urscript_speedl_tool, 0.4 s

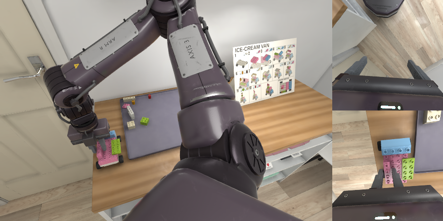R -239 475 307, 0 100 0, 96 0 29, 23. L -440 405 40, 0 100 0, -45 0 -89, 110. Base. Head -63 43. Camera 545, 0 68 73, 100 0 0

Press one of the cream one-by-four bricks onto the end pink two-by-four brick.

speedl(in_tool([0.003, 0.002, -0.012, 0.00, 0.00, 0.00]), a=5) # right
rq_move(199) # right
speedl(in_tool([0.000, 0.000, 0.000, 0.00, 0.00, 0.00]), a=5) # left
rq_move(0) # left
set_base([0.000, 0.000, 0.000])
set_head([0.00, 0.00])
